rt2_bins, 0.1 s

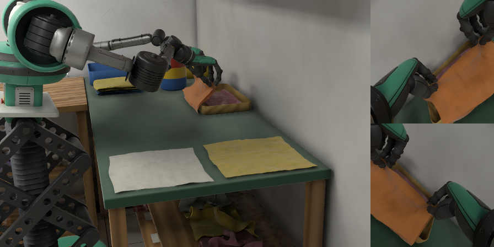R 651 28 106, 32 -1 -95, 94 8 32, 3, tips 15 39 123, 22 50 126, 4 62 125, -12 51 122, -28 52 109. L 679 191 107, 32 -9 -94, -87 36 -33, 0, tips 15 -34 123, 21 -47 125, 4 -51 124, -12 -47 122, -28 -49 109. Base. Camera -88 -1597 533, 34 89 -31, 93 -37 -4

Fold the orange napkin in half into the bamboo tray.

0 132 127 125 128 127 128 255 128 128 128 128 128 128 128 128 128 128 128 128 128 128 128 132 127 125 128 127 128 255 128 128 128 128 128 128 128 128 128 128 128 128 128 128 128 128 128 128
